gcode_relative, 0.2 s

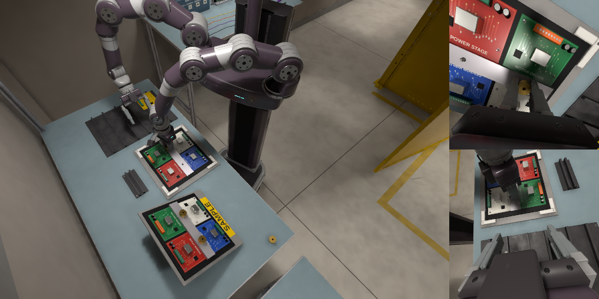R 312 -356 965, 21 59 -78, 94 -34 0, 94. L 347 -190 886, 0 1 -100, -8 -100 -1, 25. Base. Camera 787 372 1835, -49 -28 -83, -51 86 1

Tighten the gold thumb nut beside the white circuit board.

T2 G91 G1 X0.0 Y0.0 Z0.0 A0.0 B0.3 C-24.7 S15.1
